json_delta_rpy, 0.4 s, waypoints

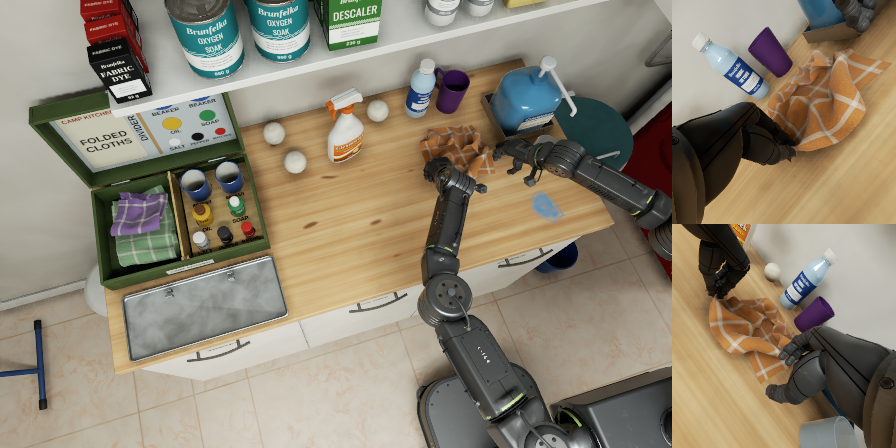R 707 -73 977, 5 2 -100, 95 32 5, 38, tips 12 14 104, 18 65 105, 4 65 105, -10 65 102, -23 66 92. L 730 97 938, 5 0 -100, -97 22 -5, 0, tips 12 -33 105, 17 -43 106, 2 -38 105, -10 -38 103, -23 -40 92. Base. Camera 250 542 2077, 35 -11 -93, -28 -96 1

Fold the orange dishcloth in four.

{"right": {"position": {"x": 0.0, "y": 0.1, "z": -0.1}, "thumb": {"thumb_x": 0.2, "thumb_y": -0.2, "thumb_z": -0.2}, "index": {"index_x": 0.1, "index_y": -0.7, "index_z": 0.1}, "middle": {"middle_x": 0.0, "middle_y": 0.1, "middle_z": 0.0}, "ring": {"ring_x": 0.0, "ring_y": 0.6, "ring_z": 0.0}, "little": {"little_x": 0.3, "little_y": -0.2, "little_z": 0.5}}, "left": {"position": {"x": -0.4, "y": 2.4, "z": 0.4}, "rotation": {"roll": -0.1, "pitch": 0.0, "yaw": -0.2}, "thumb": {"thumb_x": 4.0, "thumb_y": -29.7, "thumb_z": -14.9}, "index": {"index_x": -1.4, "index_y": 18.5, "index_z": -8.1}, "middle": {"middle_x": 2.5, "middle_y": 7.1, "middle_z": -4.0}, "ring": {"ring_x": 0.0, "ring_y": 0.1, "ring_z": 0.0}, "little": {"little_x": 0.1, "little_y": -0.3, "little_z": -0.1}}}
